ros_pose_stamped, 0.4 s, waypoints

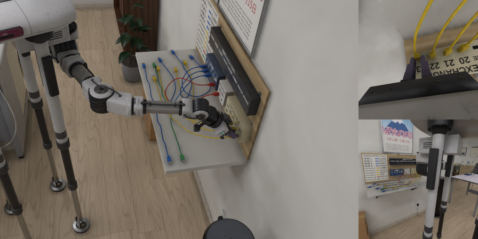R 652 -654 921, 66 -26 -71, 38 92 1, 14. Base. Camera -211 -1331 1988, 47 55 -69, 81 -58 8
pose: {position: {x: 0.6525, y: -0.6543, z: 0.9214}, orientation: {x: 0.182, y: 0.906, z: -0.069, w: 0.375}}
gripper: {position: 0.0138}
base: {forward: 0.0000, left: 0.0000, turn_left: 0.000}

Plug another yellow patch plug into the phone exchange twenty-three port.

pose: {position: {x: 0.6631, y: -0.6581, z: 0.9214}, orientation: {x: 0.182, y: 0.905, z: -0.070, w: 0.378}}
gripper: {position: 0.0000}
base: {forward: 0.0001, left: -0.0001, turn_left: 0.000}
